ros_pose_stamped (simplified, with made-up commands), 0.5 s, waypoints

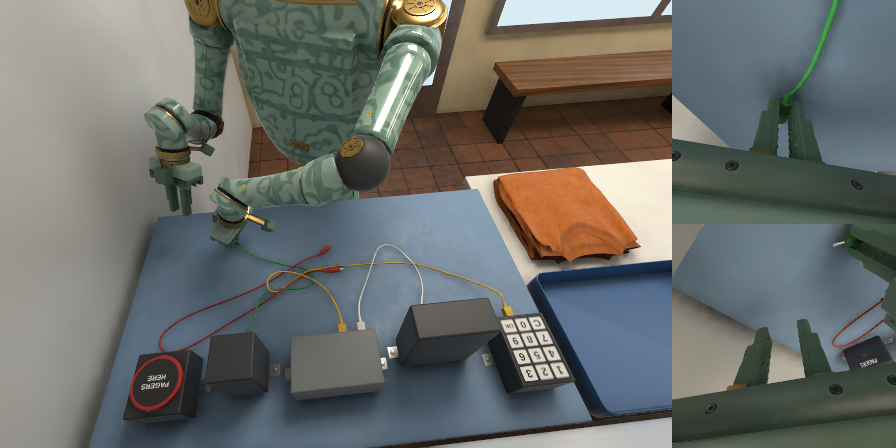R 430 -185 126, 42 0 -91, 1 100 1, 28. L 416 -78 27, 1 -32 -95, 100 0 1, 11. Base. Camera 724 363 709, -54 -25 -80, -39 92 -2
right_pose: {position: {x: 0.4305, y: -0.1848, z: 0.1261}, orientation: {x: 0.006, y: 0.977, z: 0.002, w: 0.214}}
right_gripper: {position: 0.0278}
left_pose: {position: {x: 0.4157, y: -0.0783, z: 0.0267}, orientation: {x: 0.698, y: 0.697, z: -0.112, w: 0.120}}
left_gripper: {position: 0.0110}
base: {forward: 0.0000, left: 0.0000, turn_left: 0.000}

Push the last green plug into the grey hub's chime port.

right_pose: {position: {x: 0.4301, y: -0.1845, z: 0.1264}, orientation: {x: 0.006, y: 0.977, z: 0.002, w: 0.215}}
left_pose: {position: {x: 0.4388, y: -0.0015, z: 0.0859}, orientation: {x: 0.471, y: 0.863, z: -0.084, w: 0.163}}
left_gripper: {position: 0.0001}
base: {forward: 0.0001, left: 0.0000, turn_left: 0.000}
